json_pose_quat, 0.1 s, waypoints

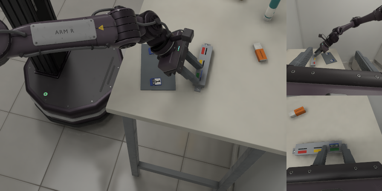R 599 -276 36, 70 0 -71, 0 -100 0, 37. L 530 72 266, -21 -98 -7, -98 21 1, 110. Camera 591 -773 820, -13 44 -89, 97 26 -1
{"right": {"position": [0.599, -0.276, 0.036], "rotation": [0.002, 0.926, -0.001, 0.378], "gripper": 0.037}, "left": {"position": [0.530, 0.072, 0.266], "rotation": [0.532, 0.462, -0.567, 0.426], "gripper": 0.110}}

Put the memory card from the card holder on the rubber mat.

{"right": {"position": [0.601, -0.277, 0.035], "rotation": [0.000, 0.925, 0.003, 0.379]}, "left": {"position": [0.530, 0.071, 0.266]}}
